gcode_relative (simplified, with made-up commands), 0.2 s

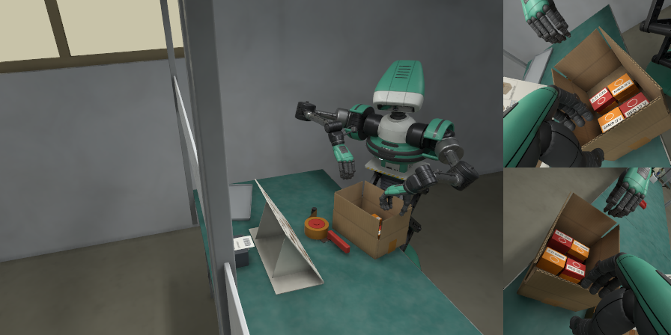R 448 -41 236, -2 -1 -100, 44 90 -2, 41, tips 15 19 125, 21 75 125, 4 74 125, -12 75 122, -27 77 109. L 564 250 224, 1 0 -100, 25 97 0, 40, tips 15 -19 124, 21 -74 126, 4 -74 125, -12 -75 121, -27 -77 110. Base. Camera 1767 699 1021, -62 -64 -45, -70 71 -5

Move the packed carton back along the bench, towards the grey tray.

T1 G91 G1 X-17.3 Y35.3 Z-5.0 A0.2 B-0.8 C7.8 S40.2
T2 G91 G1 X-0.9 Y-4.0 Z0.1 A0.0 B0.0 C0.0 S40.3
